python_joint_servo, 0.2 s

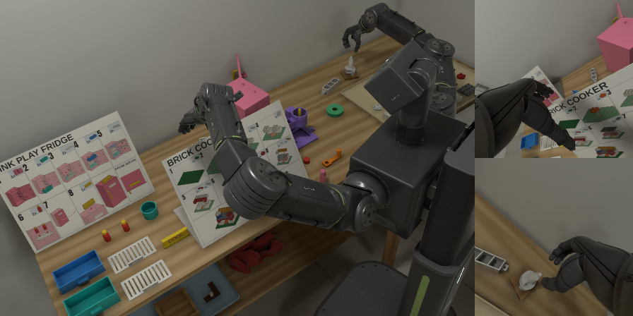R joints 78 69 -68 56 81 -59 0, 580 -597 136, 0 1 -100, 97 -24 0, 33, tips 12 17 105, 20 62 105, 5 62 105, -8 34 56, -18 33 50. L joints -17 133 34 107 108 -58 42, 508 260 340, 0 0 -100, -100 0 0, 81, tips 13 10 103, 18 -89 104, 3 -90 105, -11 -90 102, -24 -88 86. Torso joints 605. Base. Camera -266 830 1178, 53 -47 -70, -73 -67 -10
right.servo_j([1.356, 1.204, -1.183, 0.979, 1.414, -1.029, -0.008])
right.gripper.move(0.033)
right.move_thumb(0.012, 0.017, 0.105)
right.move_index(0.020, 0.062, 0.105)
right.move_middle(0.005, 0.062, 0.105)
right.move_ring(-0.008, 0.034, 0.056)
right.move_little(-0.018, 0.033, 0.050)
left.servo_j([-0.293, 2.321, 0.595, 1.860, 1.886, -1.021, 0.742])
left.gripper.move(0.081)
left.move_thumb(0.013, 0.010, 0.103)
left.move_index(0.018, -0.089, 0.104)
left.move_middle(0.003, -0.090, 0.105)
left.move_ring(-0.011, -0.090, 0.102)
left.move_little(-0.024, -0.088, 0.086)
torso.move(0.605)
base.move(0.000, 0.000, 0.000)

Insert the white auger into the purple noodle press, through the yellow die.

right.servo_j([1.311, 1.201, -1.185, 0.971, 1.424, -0.979, -0.010])
right.move_thumb(0.013, 0.017, 0.104)
right.move_ring(-0.008, 0.033, 0.056)
left.servo_j([-0.291, 2.320, 0.595, 1.862, 1.886, -1.022, 0.742])
